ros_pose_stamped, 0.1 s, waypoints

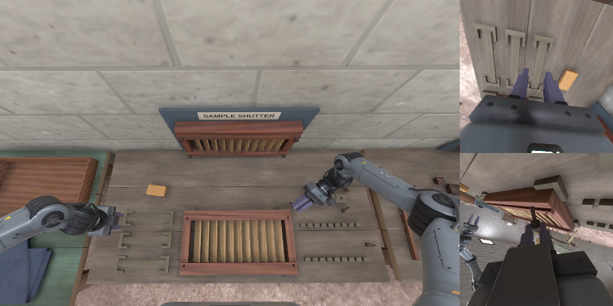R 290 -288 116, -48 67 -56, -44 -74 -51, 16. L 232 435 171, 0 2 -100, 100 -1 0, 32. Base. Head 0 69. Camera 216 0 943, 36 0 -93, 0 -100 0
right_pose: {position: {x: 0.2901, y: -0.2879, z: 0.1160}, orientation: {x: -0.874, y: 0.129, z: 0.324, w: 0.338}}
right_gripper: {position: 0.0162}
left_pose: {position: {x: 0.2321, y: 0.4347, z: 0.1715}, orientation: {x: -0.709, y: -0.705, z: -0.005, w: 0.007}}
left_gripper: {position: 0.0321}
base: {forward: 0.0000, left: 0.0000, turn_left: 0.000}
head: {pan: -0.002, tilt: 1.200}

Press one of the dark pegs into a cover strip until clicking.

right_pose: {position: {x: 0.2827, y: -0.2821, z: 0.1244}, orientation: {x: -0.832, y: 0.226, z: 0.367, w: 0.351}}
right_gripper: {position: 0.0001}
left_pose: {position: {x: 0.2322, y: 0.4346, z: 0.1716}, orientation: {x: -0.706, y: -0.709, z: -0.002, w: 0.001}}
base: {forward: 0.0004, left: -0.0001, turn_left: 0.000}
head: {pan: 0.005, tilt: 1.200}
